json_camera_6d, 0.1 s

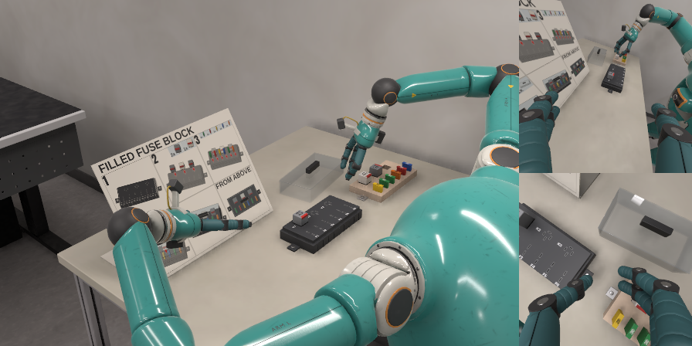R 239 -9 1526, -32 82 48, 7 -49 87, 35, tips 0 -27 145, 12 25 147, -12 25 147. L -94 98 1143, 52 2 85, 85 2 -52, 126, tips 0 75 145, 12 -74 147, -12 -74 147. Base. Camera 814, -4 -88 -47
{"right": {"position": [0.239, -0.009, 1.526], "rotation": [-0.945, -0.311, -0.102, 0.066, -0.486, 0.872], "gripper": 0.035, "thumb": [0.000, -0.027, 0.145], "index": [0.012, 0.025, 0.147], "middle": [-0.012, 0.025, 0.147]}, "left": {"position": [-0.094, 0.098, 1.143], "rotation": [0.032, -0.999, 0.009, 0.852, 0.023, -0.522], "gripper": 0.126, "thumb": [0.000, 0.075, 0.145], "index": [0.012, -0.074, 0.147], "middle": [-0.012, -0.074, 0.147]}, "base": [0.000, 0.000, 0.000]}

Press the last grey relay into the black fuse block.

{"right": {"position": [0.263, -0.023, 1.550], "rotation": [-0.932, -0.360, 0.038, 0.221, -0.483, 0.848], "gripper": 0.035, "thumb": [0.000, -0.027, 0.145], "index": [0.012, 0.026, 0.147], "middle": [-0.012, 0.026, 0.146]}, "left": {"position": [-0.094, 0.098, 1.143], "rotation": [0.033, -0.999, 0.009, 0.853, 0.023, -0.522], "gripper": 0.126, "thumb": [0.000, 0.075, 0.145], "index": [0.012, -0.074, 0.147], "middle": [-0.012, -0.074, 0.147]}, "base": [0.000, 0.000, 0.000]}
